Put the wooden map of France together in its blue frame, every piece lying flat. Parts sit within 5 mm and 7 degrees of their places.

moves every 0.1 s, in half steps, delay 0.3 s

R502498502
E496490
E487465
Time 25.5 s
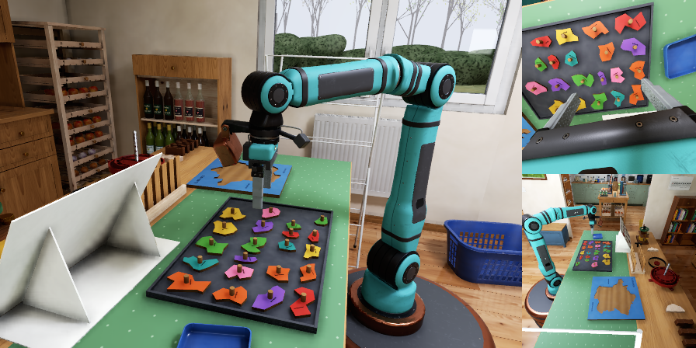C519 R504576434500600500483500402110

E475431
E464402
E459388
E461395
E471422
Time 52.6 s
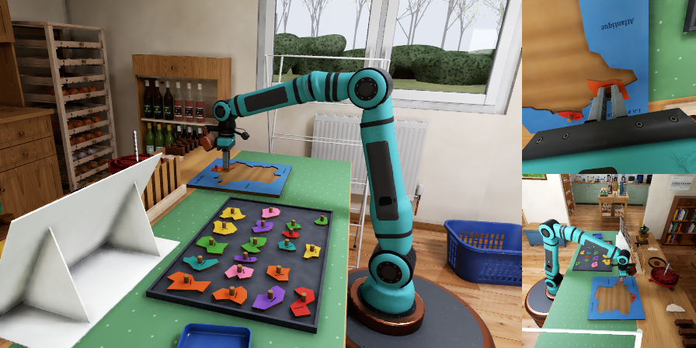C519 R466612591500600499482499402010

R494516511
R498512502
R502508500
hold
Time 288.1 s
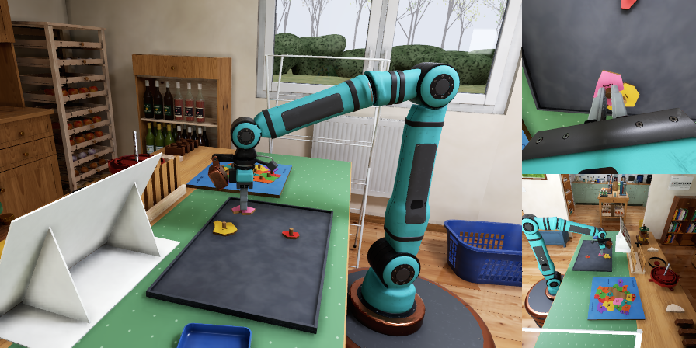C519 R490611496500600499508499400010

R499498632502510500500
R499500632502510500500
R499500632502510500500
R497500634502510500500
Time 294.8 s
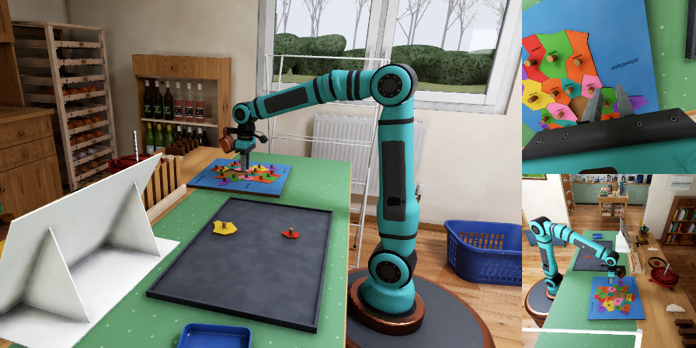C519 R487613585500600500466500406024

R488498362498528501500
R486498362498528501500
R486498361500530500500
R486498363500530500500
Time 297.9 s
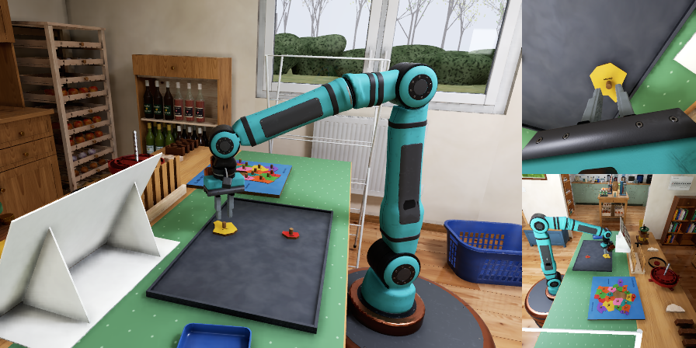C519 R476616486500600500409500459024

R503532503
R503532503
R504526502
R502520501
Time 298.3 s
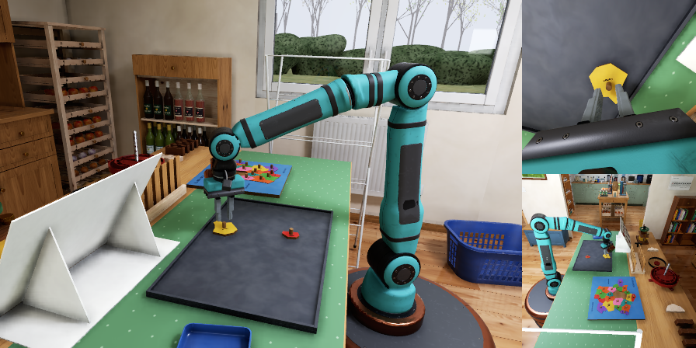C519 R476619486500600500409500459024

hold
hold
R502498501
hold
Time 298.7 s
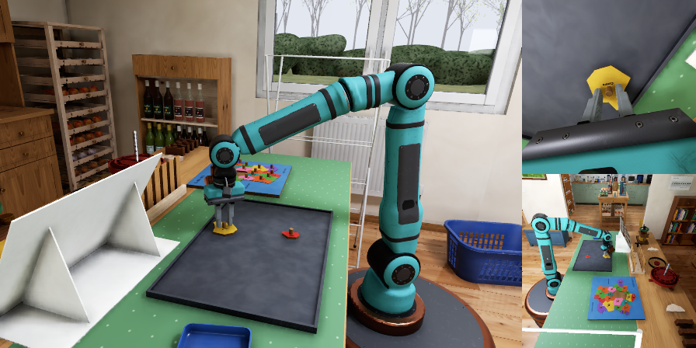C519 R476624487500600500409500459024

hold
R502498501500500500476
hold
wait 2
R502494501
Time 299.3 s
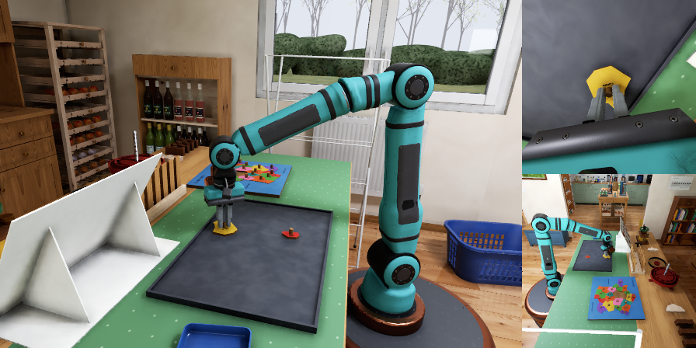C519 R476624487500600500409500459011

R502490501
R501476503
R502462505
R502452516499494502500
R503450532499490502500
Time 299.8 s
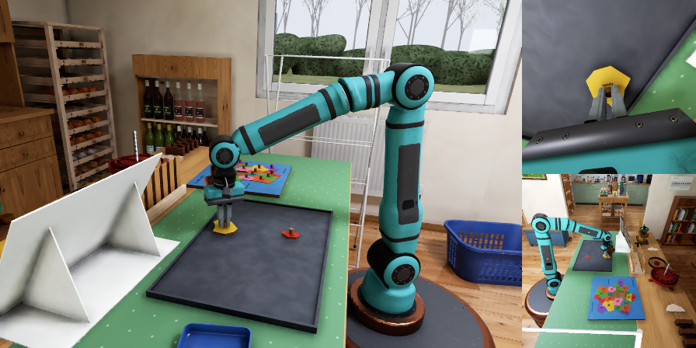C519 R476623487500600500409500459010

R502456558500484500500
R503464586500478500500
R502474609500474500500
R505480626500472500500
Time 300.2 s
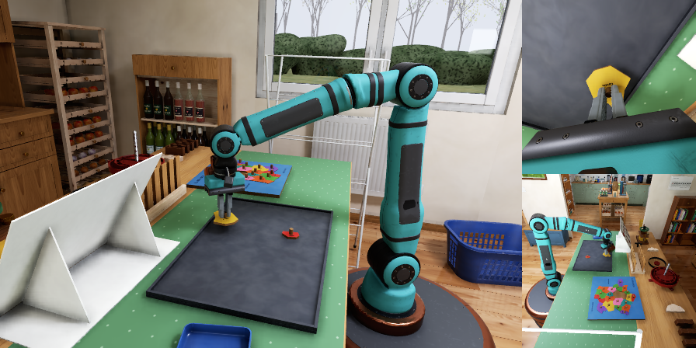C519 R476616490499600500411500455010

R504488634500474500500
R505494639503474499500
R504498640503474500500
R504498639503472500500
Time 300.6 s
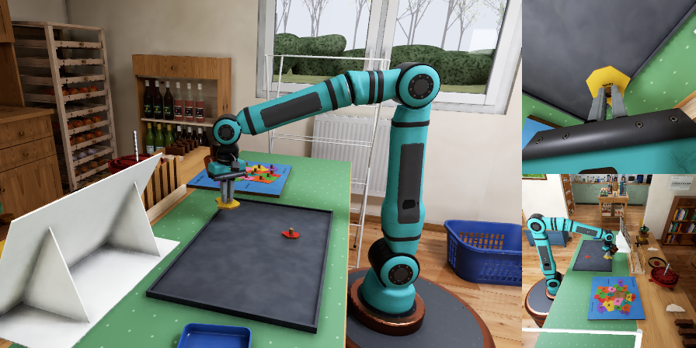C519 R476612509500600499418499442010

R504498639502472501500
R504498639501472501500
R503498639501474501500
R503498639501474499500
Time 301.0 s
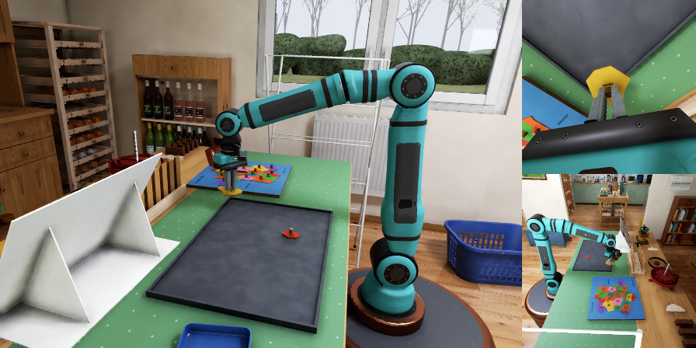C519 R477611533500600500429500430010

R505500638502474499500
R505500639502472499500
R504498639503472500500
R503498638503472501500
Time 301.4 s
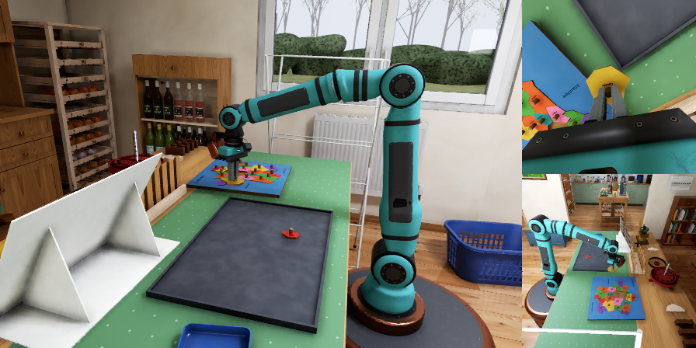C519 R477611557500600499441499419010

R503498637503474501500
R504500638502474499500
R503500629500472500500
R504502616500472500500
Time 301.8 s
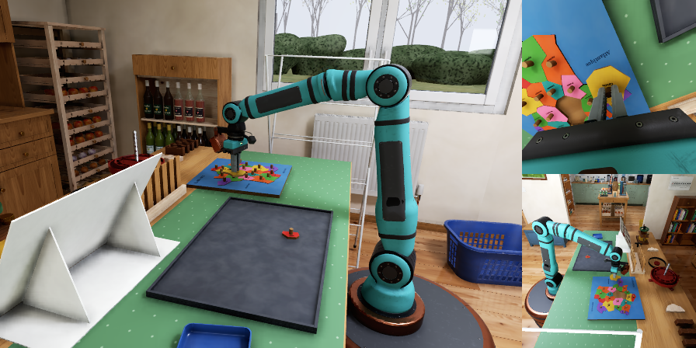C519 R478611581500600500456500410010

R503506593502476499500
R503510568502480499500
R501514546502486499500
R501516527500490502500
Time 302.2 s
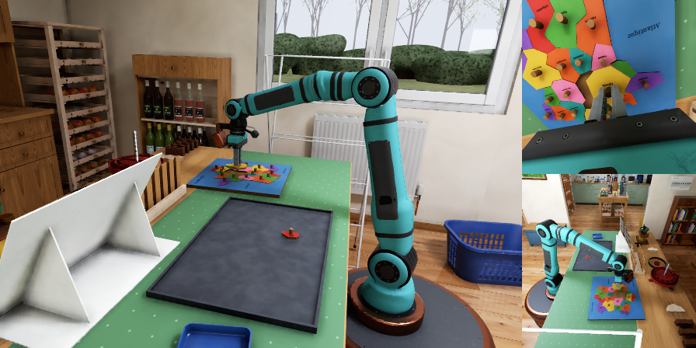C519 R478612604500600499471499404010

R501516512
R501512504
R502508500
hold
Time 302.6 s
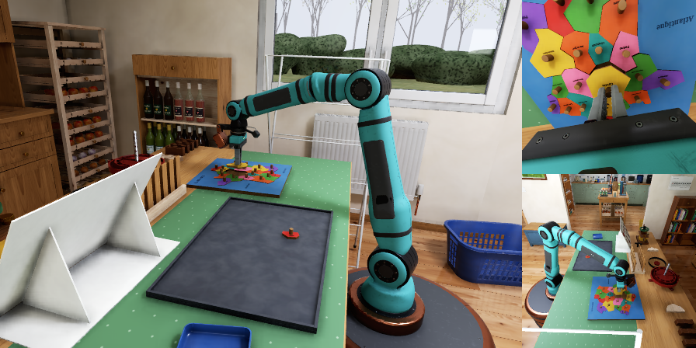C519 R478615612500600500479500402010

hold
hold
hold
hold
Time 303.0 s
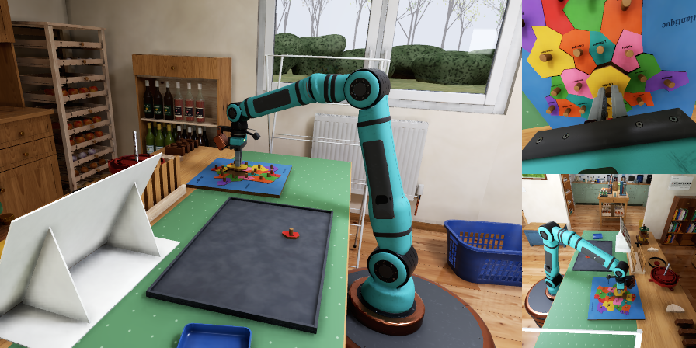C519 R478617612499600500479500402010

R501496496
R501496494
hold
hold
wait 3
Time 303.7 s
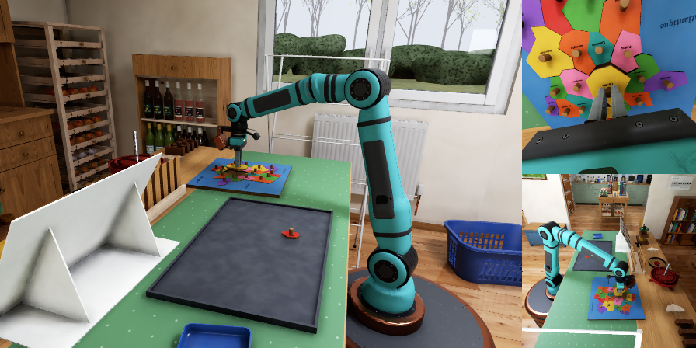C519 R478617612499600500479500402010

hold
R502506498
R500516500
R500524500
R500522500
R502516498
R502510498
R502510498
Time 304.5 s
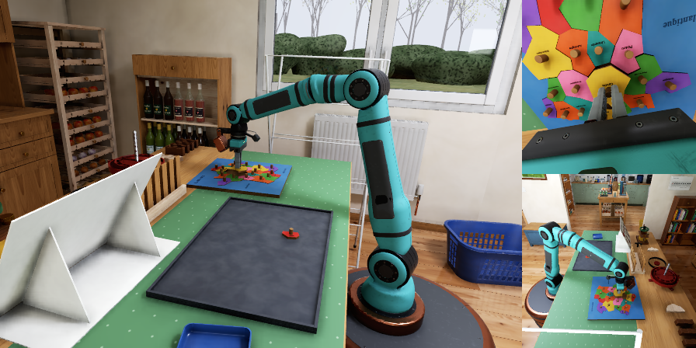C519 R478619612500600500479500402010

R502510498
R502508498
R504506497
hold
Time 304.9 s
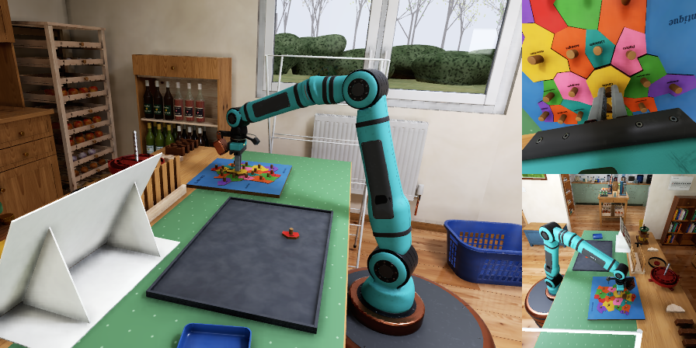C519 R478622612499600500479500402010

hold
R502498498
hold
hold
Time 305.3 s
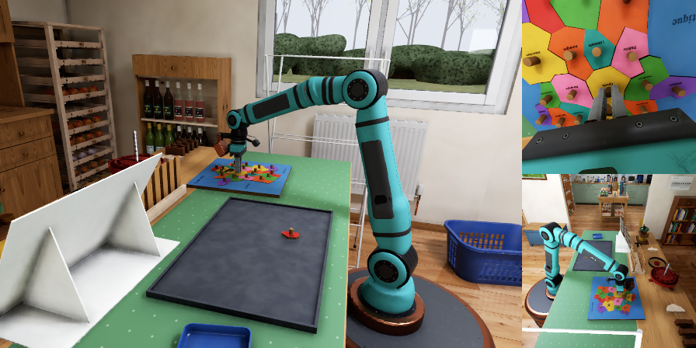C519 R478624612500600500479500402010

R502498498500500500514
hold
hold
hold
R502494500
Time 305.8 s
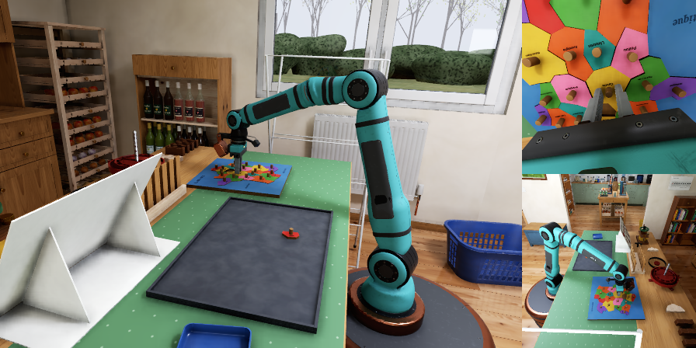C519 R478624612500600500480500402024

R502488500
R502476498
R503462493
R507452482500506500500
R513450467500512500500
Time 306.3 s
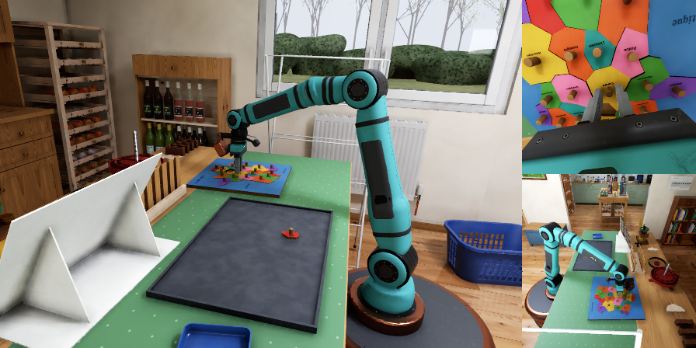C519 R478623612500600500479500402024

R521454444500518500500
R530462419500524500500
R539470398500528500500
R542480386500530500500
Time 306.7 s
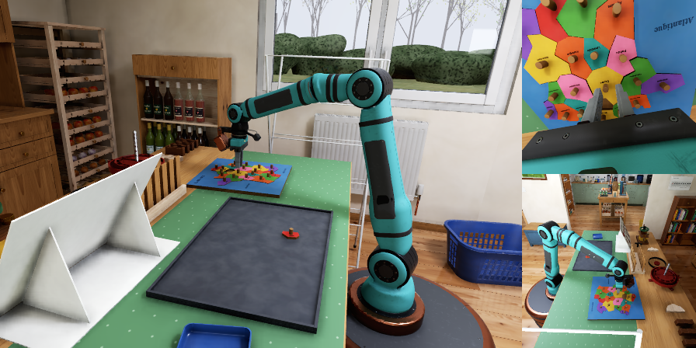C519 R479616609499600500475500403024

R545488382500530500500
R545494378500530500500
R546496377500528500500
R547496378500528500500
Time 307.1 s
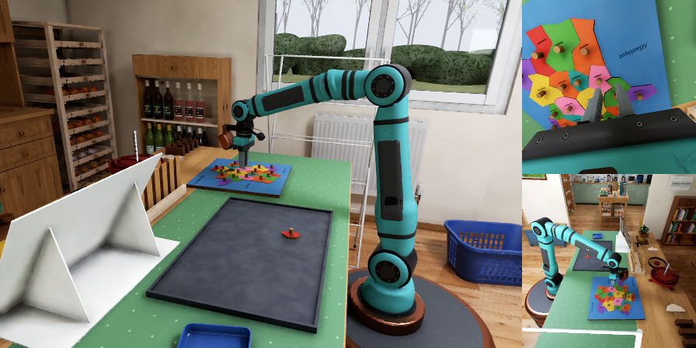C519 R486612591499600500460500409024

R545498379498528501500
R544498379498530501500
R544498378497530500500
R545498379499530498500
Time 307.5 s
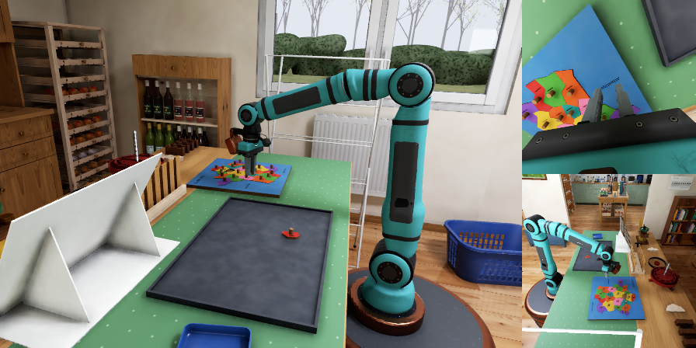C519 R494611570499600501444500417024

R545498380499530498500
R546498380500530500500
R545496379499530501500
R545496380499528501500
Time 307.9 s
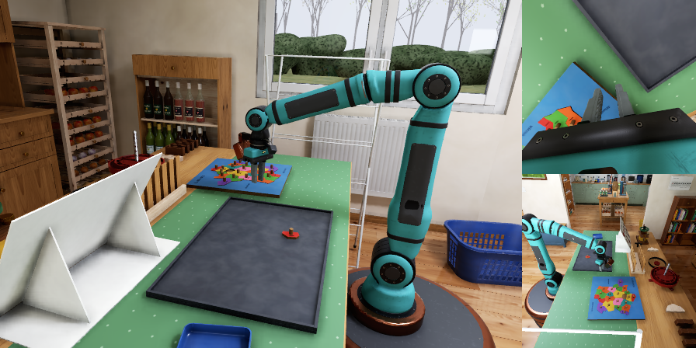C519 R501611549500600500430500429024

R546496380498528499500
R545498379498528499500
R546498379498530499500
R546498380497530501500
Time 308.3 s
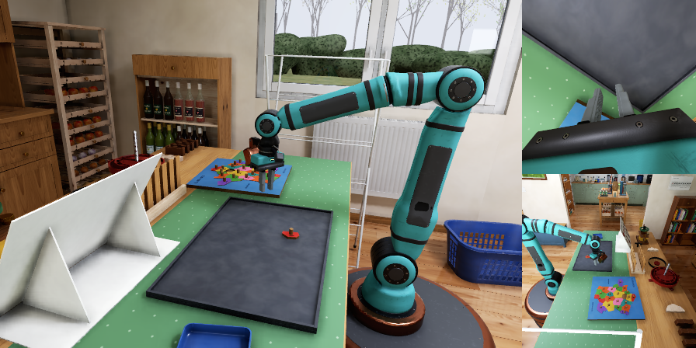C519 R509611528499600501418500442024

R545498381497530501500
R544498379498530499500
R542498385498530499500
R538502395498528499500
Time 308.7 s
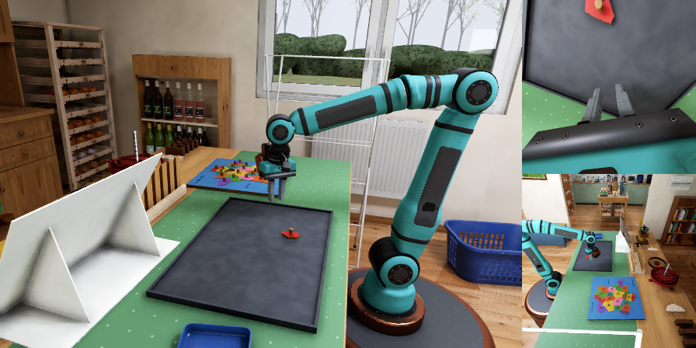C519 R517611507500600501409500458024

R533506414498526499500
R525510432498522499500
R518514453498516500500
R510516471498510500500
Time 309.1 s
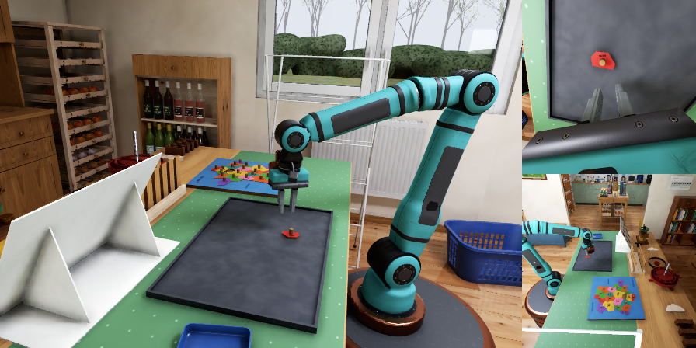C519 R524612488500600501403500475024

R505516485
R503514494
R502510498
hold
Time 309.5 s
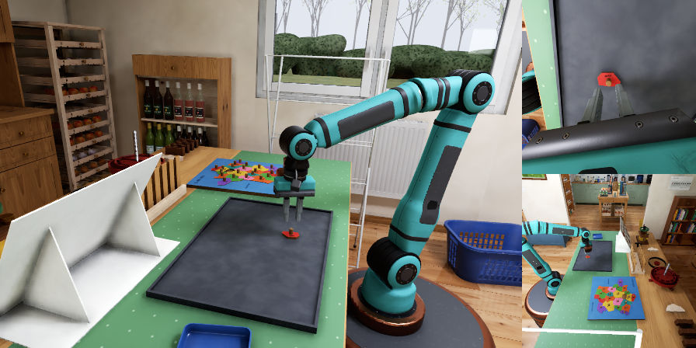C519 R527614480500600500401500484024

hold
hold
hold
hold
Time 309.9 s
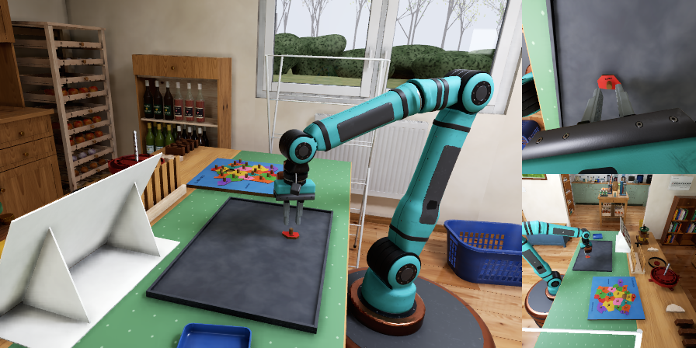C519 R527616480500600500401500484024

hold
R502498502
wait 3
R502512500
R502524500
R502532500
R502532500
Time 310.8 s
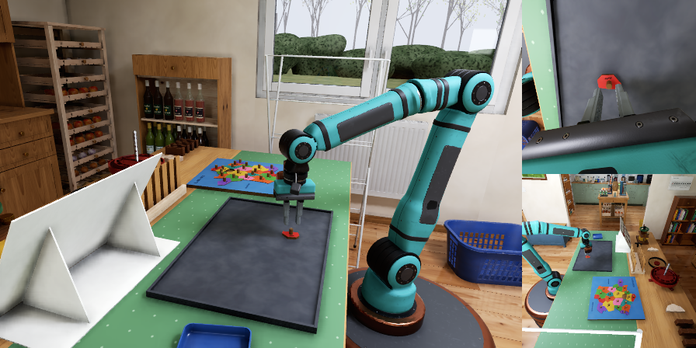C519 R527616480500600500401500484024

R502526500
R502520500
R502510500
R502504500
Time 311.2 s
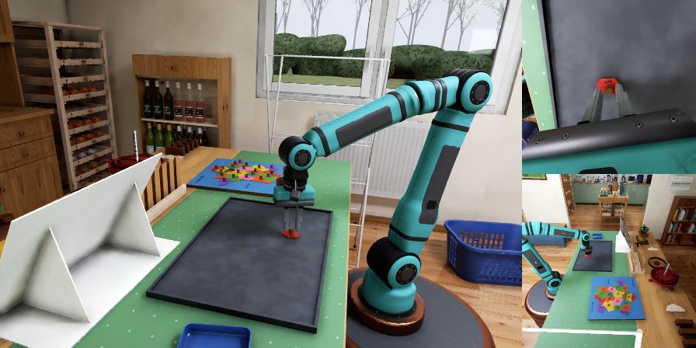C519 R527622480500600500401500484024

hold
hold
R502498500500500500476
hold
hold
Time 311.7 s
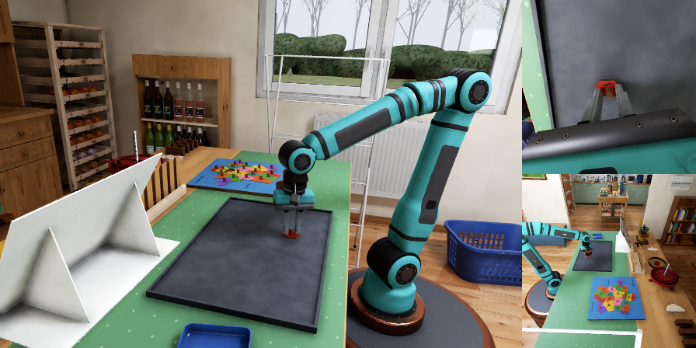C519 R527624480500600500401500484024

hold
R500496500
R500490500
R500478502
R501464504
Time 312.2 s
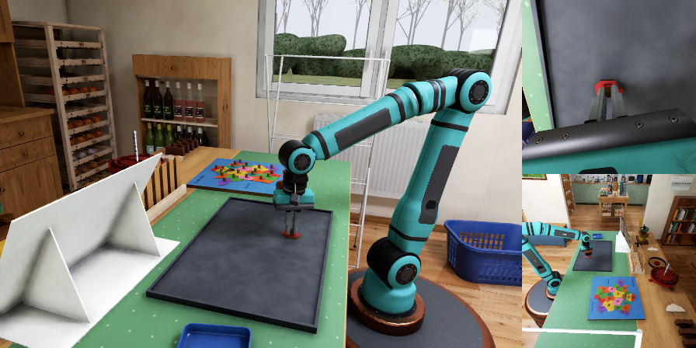C519 R527624480500600500401500484010

R497454516500496500500
R489450531500488500500
R479456553500482500500
R467464577500476500500
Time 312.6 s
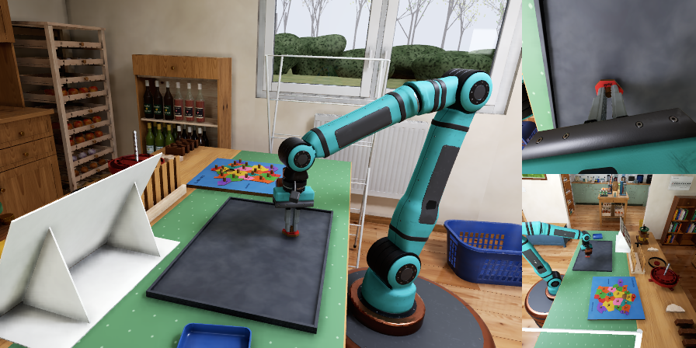C519 R526621480500600500401500484010

R460474600502472500500
R454482616502470500500
R449488625501470502500
R447494630502470501500
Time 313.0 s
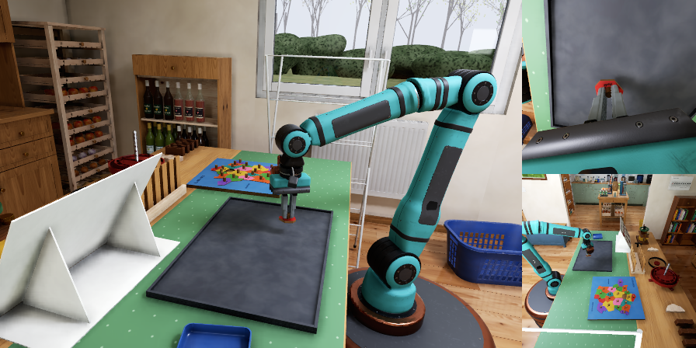C519 R523614488500600499403500475010

R446496631502470501500
R448500632502470501500
R448500631502472501500
R448500629502472501500
